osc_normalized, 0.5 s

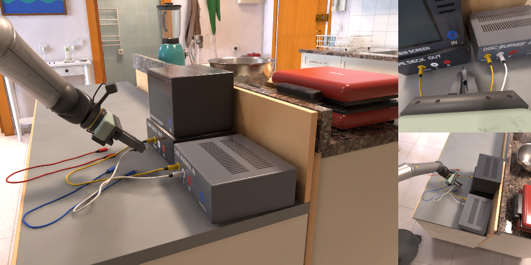R 538 -524 73, -8 -76 -65, -99 12 -1, 11. Base. Camera -258 -346 370, 87 -38 -31, -41 -91 -2

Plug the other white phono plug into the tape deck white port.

[0.520, -0.158, -0.173, -0.011, -0.027, 0.186, 1.00, 0.000, 0.000, 0.000]
